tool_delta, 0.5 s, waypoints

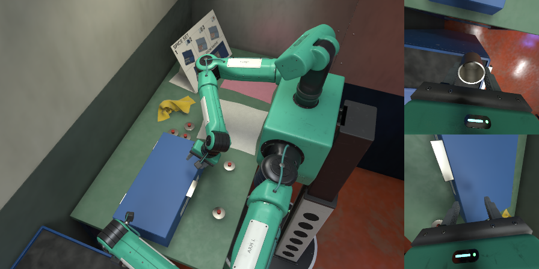R -34 1117 742, -42 89 18, -83 -46 33, 58. L -249 1087 335, 1 100 0, 93 -1 -37, 55. Base. Camera 2135, -1 78 62, 100 1 0

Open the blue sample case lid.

R581456509491501500500 L500500500500500500493 B500500500
